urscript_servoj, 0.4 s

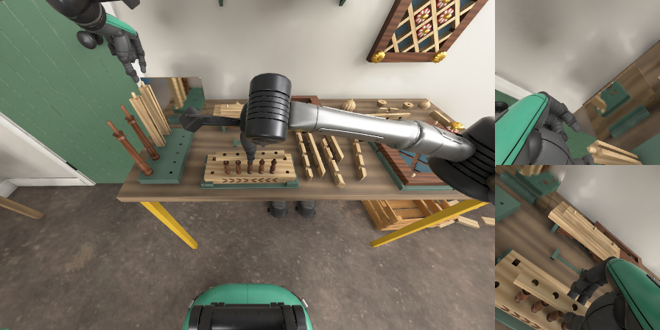R joints 90 31 -76 125 -135 100 -96, 463 -7 116, 3 0 -100, 100 1 3, 12, tips 15 32 124, 24 59 125, 6 60 125, -10 42 56, -22 41 51. L joints 116 55 -88 88 71 -72 33, 656 293 229, 5 9 -99, -100 0 -5, 20, tips 15 -22 125, 15 -71 126, 6 -44 74, -10 -40 66, -21 -39 60. Torso joints 166. Base. Head 0 38. Camera 182 0 421, 62 0 -78, 0 -100 0
servoj([1.5721, 0.5387, -1.3318, 2.1782, -2.3523, 1.7473, -1.6807]) # right
rq_move(223) # right
set_thumb([0.015, 0.032, 0.124]) # right
set_index([0.024, 0.059, 0.125]) # right
set_middle([0.006, 0.060, 0.125]) # right
set_ring([-0.010, 0.042, 0.056]) # right
set_little([-0.022, 0.041, 0.051]) # right
servoj([2.0307, 0.9579, -1.5325, 1.5314, 1.2432, -1.2648, 0.5821]) # left
rq_move(201) # left
set_thumb([0.015, -0.022, 0.125]) # left
set_index([0.015, -0.071, 0.126]) # left
set_middle([0.006, -0.044, 0.074]) # left
set_ring([-0.010, -0.040, 0.066]) # left
set_little([-0.021, -0.039, 0.060]) # left
set_torso([0.166])
set_base([0.000, 0.000, 0.0000])
set_head([0.0002, 0.6682])

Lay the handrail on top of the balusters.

servoj([1.5637, 0.5328, -1.3523, 2.1794, -2.3859, 1.7557, -1.6467]) # right
rq_move(254) # right
set_thumb([0.018, 0.059, 0.113]) # right
set_index([0.021, 0.046, 0.120]) # right
set_middle([0.005, 0.048, 0.119]) # right
set_ring([-0.010, 0.042, 0.057]) # right
set_little([-0.021, 0.041, 0.051]) # right
rq_move(200) # left
set_thumb([0.015, -0.022, 0.124]) # left
set_index([0.015, -0.072, 0.125]) # left
set_middle([0.006, -0.043, 0.074]) # left
set_head([0.0032, 0.6669])
